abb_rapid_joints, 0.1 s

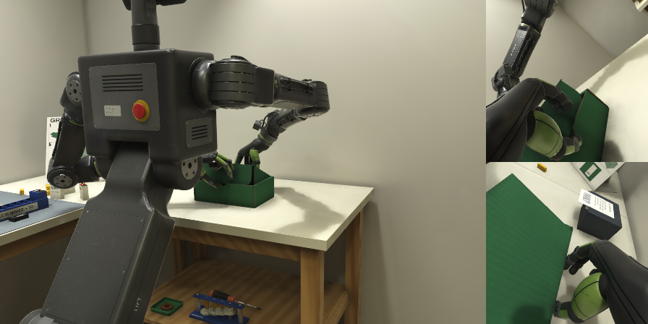R joints 82 17 -102 63 -54 55 132, 510 2 864, -23 0 -97, 13 99 -3, 50, tips 14 14 125, 23 79 126, 6 80 125, -10 40 66, -21 39 59. L joints 7 40 -44 131 -143 30 165, 341 -1 887, 40 -46 -80, -27 77 -58, 39, tips 15 -20 124, 23 -74 126, 6 -73 124, -9 -40 66, -21 -39 60. Torso joints 425. Base. Camera -774 -676 1184, 87 47 -18, 47 -88 -3
T_ROB_R: MoveAbsJ [82.2,17.0,-102.3,62.7,-53.9,55.1,132.2], vmax, fine, tool0;
T_ROB_R: g_MoveTo 50.3;
T_ROB_R: Set_thumb [13.9,14.3,124.8];
T_ROB_R: Set_index [23.0,79.5,125.8];
T_ROB_R: Set_middle [5.8,79.6,125.2];
T_ROB_R: Set_ring [-9.8,39.7,65.7];
T_ROB_R: Set_little [-21.0,39.1,59.3];
T_ROB_L: MoveAbsJ [6.8,40.2,-44.1,131.0,-142.6,29.8,165.3], vmax, fine, tool0;
T_ROB_L: g_MoveTo 39.1;
T_ROB_L: Set_thumb [14.6,-19.6,124.4];
T_ROB_L: Set_index [23.3,-74.2,125.8];
T_ROB_L: Set_middle [6.1,-73.3,124.5];
T_ROB_L: Set_ring [-9.4,-40.4,66.3];
T_ROB_L: Set_little [-20.6,-39.0,59.7];
Set_torso [425.1];
Set_base [0.0,0.0,0.0];

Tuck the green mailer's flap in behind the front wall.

T_ROB_R: MoveAbsJ [82.1,17.2,-102.4,63.1,-53.8,55.1,132.4], vmax, fine, tool0;
T_ROB_R: g_MoveTo 51.6;
T_ROB_R: Set_thumb [17.5,11.9,125.1];
T_ROB_R: Set_index [24.0,78.5,125.9];
T_ROB_R: Set_middle [5.8,79.9,125.2];
T_ROB_R: Set_ring [-9.9,39.6,65.2];
T_ROB_R: Set_little [-20.7,39.2,59.5];
T_ROB_L: MoveAbsJ [5.5,39.5,-43.5,129.4,-140.7,29.1,162.7], vmax, fine, tool0;
T_ROB_L: g_MoveTo 39.6;
T_ROB_L: Set_thumb [14.8,-19.5,124.4];
T_ROB_L: Set_index [23.4,-73.4,125.4];
T_ROB_L: Set_middle [5.4,-74.1,125.0];
T_ROB_L: Set_ring [-9.5,-40.4,66.4];
T_ROB_L: Set_little [-21.4,-39.1,59.5];
